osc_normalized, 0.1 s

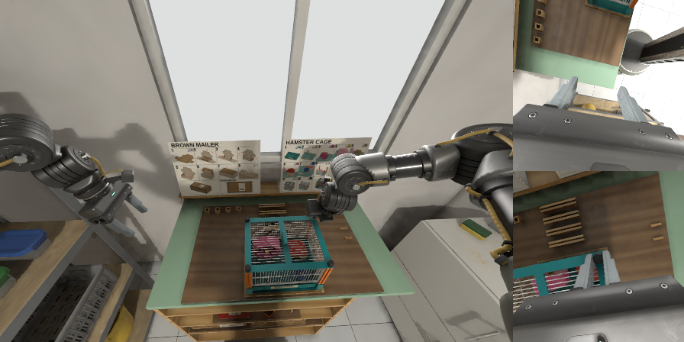R 538 -248 1074, 41 -1 -91, 0 -100 1, 17. L 459 326 1191, 0 -31 -95, -100 0 0, 70. Base. Camera 136 -4 1619, 78 -4 -63, -5 -100 0

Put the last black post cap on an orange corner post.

[0.002, -0.002, -0.010, 0.000, 0.000, 0.000, 1.00, 0.000, 0.000, 0.000, 0.000, 0.000, 0.000, -0.27, 0.000, 0.000, 0.000]
